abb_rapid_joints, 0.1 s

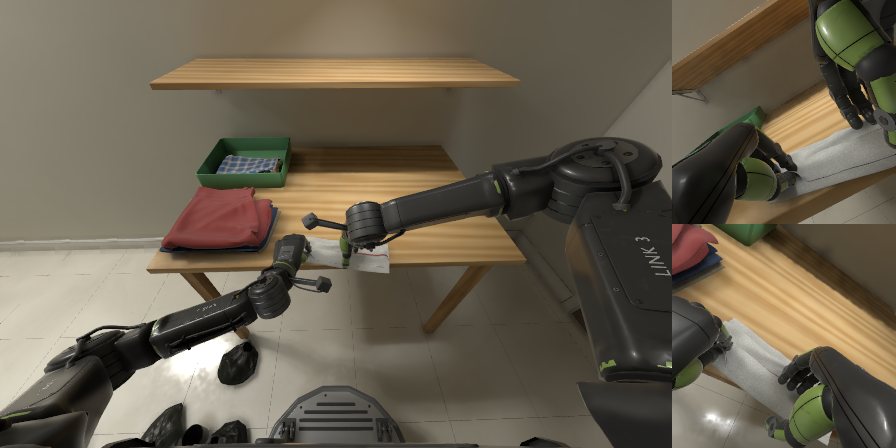R joints 100 22 -115 111 -120 66 -74, 454 -25 48, -13 11 -99, 99 -8 -14, 41, tips 15 19 124, 21 75 125, 4 75 125, -13 76 122, -27 78 109. L joints 33 37 -66 121 -18 -69 81, 489 86 17, 50 -15 -85, -86 -2 -50, 0, tips 16 -43 125, 24 -54 127, 3 -45 125, -13 -47 122, -28 -49 110. Torso joints 324. Base. Head 0 46. Camera 102 0 534, 70 0 -72, 0 -100 0
T_ROB_R: MoveAbsJ [100.1,22.2,-114.6,111.0,-120.5,66.5,-74.0], vmax, fine, tool0;
T_ROB_R: g_MoveTo 41.4;
T_ROB_R: Set_thumb [15.0,18.6,124.4];
T_ROB_R: Set_index [21.0,75.1,125.3];
T_ROB_R: Set_middle [3.6,74.8,125.2];
T_ROB_R: Set_ring [-12.7,75.9,121.5];
T_ROB_R: Set_little [-27.0,77.7,108.7];
T_ROB_L: MoveAbsJ [32.9,37.3,-65.9,120.7,-17.7,-69.4,80.8], vmax, fine, tool0;
T_ROB_L: g_MoveTo 0.0;
T_ROB_L: Set_thumb [15.8,-43.0,124.6];
T_ROB_L: Set_index [23.8,-53.6,126.5];
T_ROB_L: Set_middle [2.7,-45.2,124.6];
T_ROB_L: Set_ring [-12.8,-47.0,121.5];
T_ROB_L: Set_little [-28.1,-48.8,109.5];
Set_torso [323.9];
Set_base [0.0,0.0,0.0];
Set_head [-0.1,45.8];

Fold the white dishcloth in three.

T_ROB_R: MoveAbsJ [100.3,17.5,-113.9,109.0,-119.1,67.4,-71.2], vmax, fine, tool0;
T_ROB_R: g_MoveTo 42.0;
T_ROB_R: Set_thumb [15.1,17.8,124.2];
T_ROB_R: Set_index [21.0,75.4,125.3];
T_ROB_R: Set_middle [3.4,75.0,125.2];
T_ROB_R: Set_ring [-12.8,76.2,121.4];
T_ROB_L: MoveAbsJ [33.0,37.3,-65.9,120.7,-17.3,-69.6,80.7], vmax, fine, tool0;
T_ROB_L: Set_thumb [18.7,-72.4,109.9];
T_ROB_L: Set_index [19.3,-35.8,118.8];
T_ROB_L: Set_middle [4.6,-38.8,120.9];
T_ROB_L: Set_ring [-12.8,-47.8,121.5];
T_ROB_L: Set_little [-27.5,-49.3,109.1];
Set_torso [321.1];
